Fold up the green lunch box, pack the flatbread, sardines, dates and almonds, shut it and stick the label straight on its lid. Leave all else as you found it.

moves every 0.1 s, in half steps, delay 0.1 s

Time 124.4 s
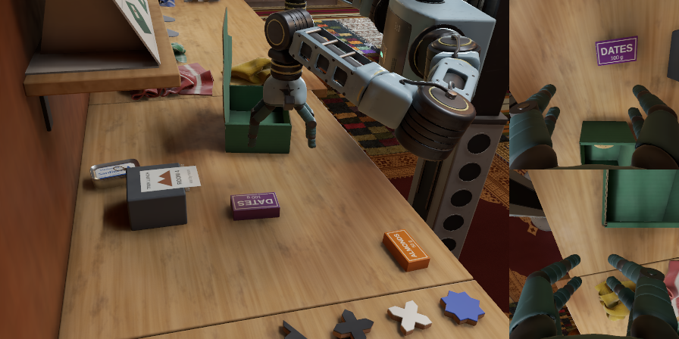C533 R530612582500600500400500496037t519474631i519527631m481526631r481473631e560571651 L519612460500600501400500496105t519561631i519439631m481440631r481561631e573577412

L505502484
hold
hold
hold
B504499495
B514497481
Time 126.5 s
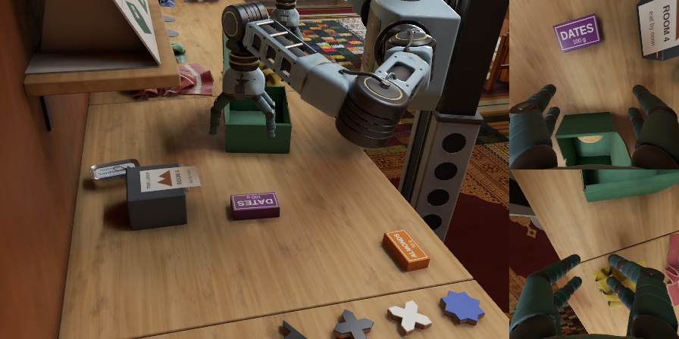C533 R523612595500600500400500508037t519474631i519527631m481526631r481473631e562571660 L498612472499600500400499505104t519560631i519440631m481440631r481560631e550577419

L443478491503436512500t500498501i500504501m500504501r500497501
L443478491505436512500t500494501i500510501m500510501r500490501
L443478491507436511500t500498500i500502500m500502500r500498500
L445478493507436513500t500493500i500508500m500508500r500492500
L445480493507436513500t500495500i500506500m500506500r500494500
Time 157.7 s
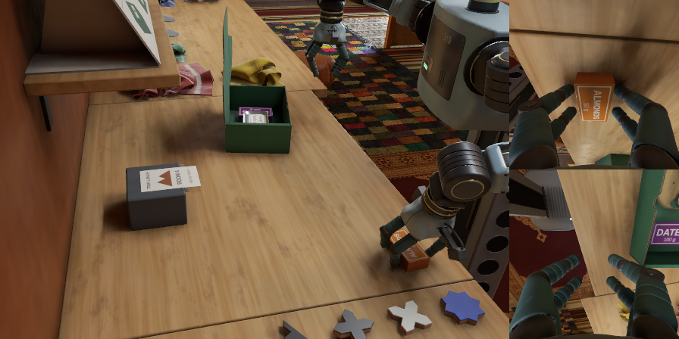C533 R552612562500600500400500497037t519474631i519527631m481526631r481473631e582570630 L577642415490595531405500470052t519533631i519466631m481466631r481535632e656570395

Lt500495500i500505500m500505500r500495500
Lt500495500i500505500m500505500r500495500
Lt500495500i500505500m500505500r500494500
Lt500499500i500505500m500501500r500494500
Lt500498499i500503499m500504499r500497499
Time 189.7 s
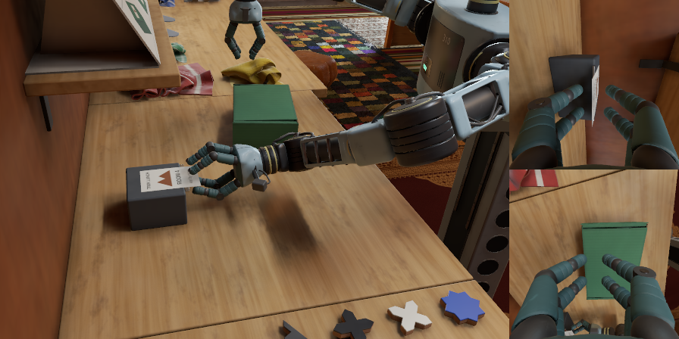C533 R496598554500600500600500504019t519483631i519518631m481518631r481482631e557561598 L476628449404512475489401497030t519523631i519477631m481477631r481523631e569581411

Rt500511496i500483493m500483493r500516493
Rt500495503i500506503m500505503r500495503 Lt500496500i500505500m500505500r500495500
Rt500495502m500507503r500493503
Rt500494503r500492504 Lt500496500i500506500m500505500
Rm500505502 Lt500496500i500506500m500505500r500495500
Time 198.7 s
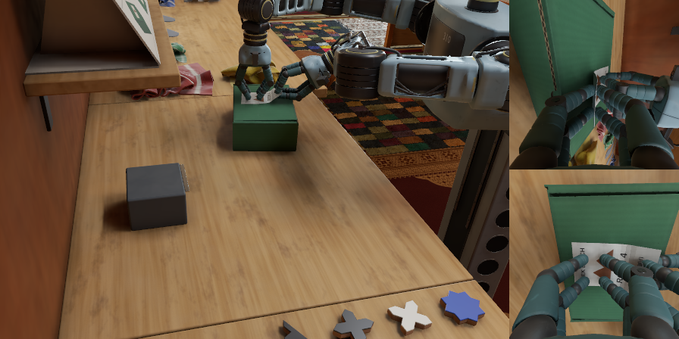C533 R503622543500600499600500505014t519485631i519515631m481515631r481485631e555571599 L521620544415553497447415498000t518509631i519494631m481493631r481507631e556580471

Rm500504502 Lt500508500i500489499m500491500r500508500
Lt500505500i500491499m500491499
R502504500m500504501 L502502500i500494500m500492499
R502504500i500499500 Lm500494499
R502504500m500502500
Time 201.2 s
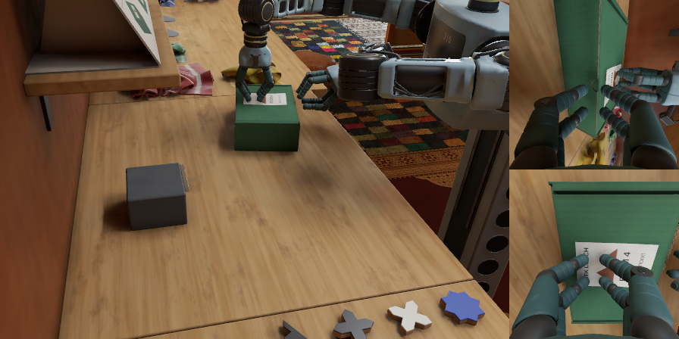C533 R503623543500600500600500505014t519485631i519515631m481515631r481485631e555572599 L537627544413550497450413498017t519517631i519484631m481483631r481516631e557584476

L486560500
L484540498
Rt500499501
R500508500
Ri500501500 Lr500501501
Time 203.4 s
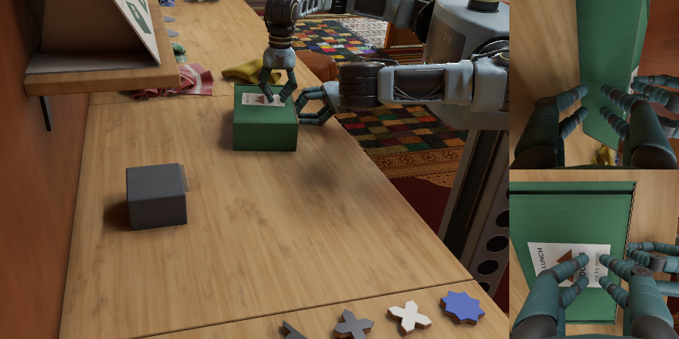C533 R519624543499600499600501505013t519486631i519515631m481515631r481485631e560573608 L536637544413550497450413498017t518517631i519484631m481483631r481516632e558589477

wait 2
R502474502t499490500i500510499m500509500r500492499 L526486493500498498500t500513500i500491500m500491500r500513500
R502446510t499478500i500522499m500518501r500480500 L553474482500498494500t500524499i500483500m500483500r500524499
R501430538t500481500i500518499m500517500 L556460450500500484500t500520499r500518499
R500436566t501490500i500511500r500488500 L539454417501500474500t500507499m500490500r500508499e472468417
R497448590i500503500 L517452390501500466500t500497500r500500499e469434389
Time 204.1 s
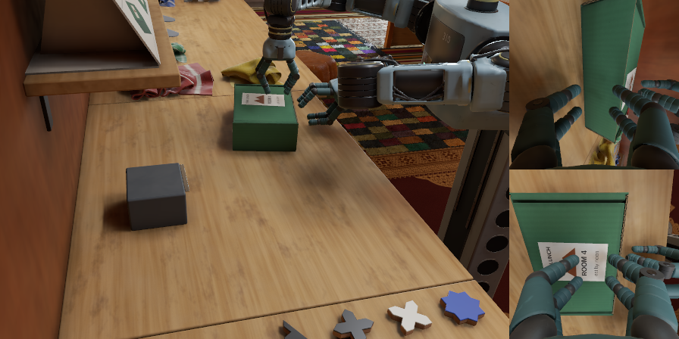C533 R518617546500600500600500505045t518469631i519530631m481528632r481471631e561570609 L542633541415553497447415498049t518536631i519471631m481471631r481534632e558588475

R497454602e527494537 L506452380501498462500r500497500e476408371
R497456608e546486551 L502450376501498460500r500498500e492392360
R499456608e549484549 L502450374499498460500e510402350
R499458608e547486543 L502450374499498460500e529432343
R497460602e543492537 L502452374499498458500
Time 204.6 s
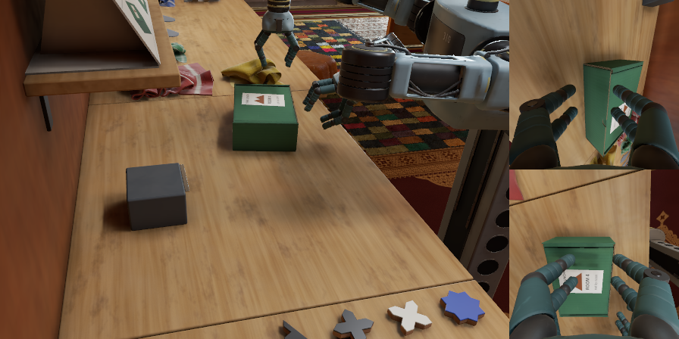C533 R517606567500600499600500505050t519467631i519533631m481533631r481467631e570568620 L544623517433574498426433497050t518533631i519467631m481467631r481533631e554571447

R498474572 L502452374501498458500
R501486536 L502454380501498462500
L503468416501500474500
L501484454
hold
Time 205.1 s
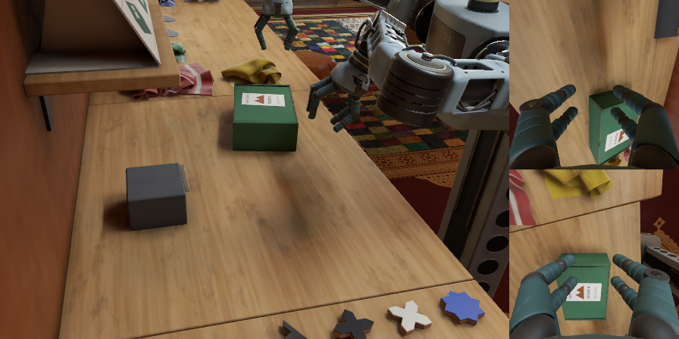C533 R517600581500600499600500505050t519467631i519533631m481533631r481467631e576566625 L544614492455589499411455496050t518533631i519467631m481467631r481533631e566566416

hold
hold
hold
hold
hold
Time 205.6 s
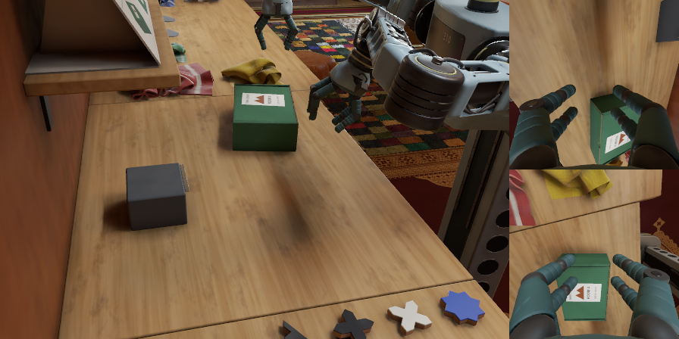C533 R517600581500600500600500505050t519467631i519533631m481533631r481467631e576566625 L544613490457590498410457496050t518533631i519467631m481467631r481533631e567566414

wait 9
R500500498
hold
hold
hold
hold
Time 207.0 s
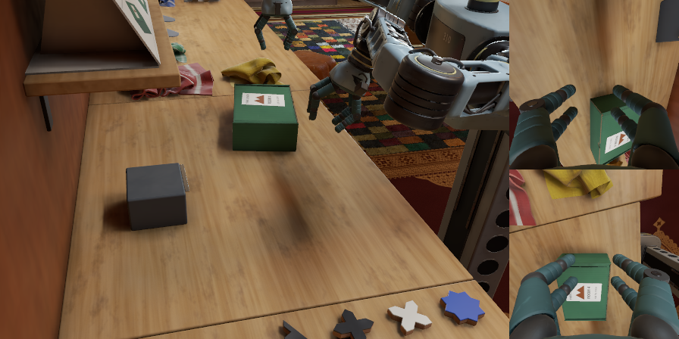C533 R517600581500600500600500505050t519467631i519533631m481533631r481467631e575566625 L544613490457590498410457496050t518533631i519467631m481467631r481533631e567566414

done
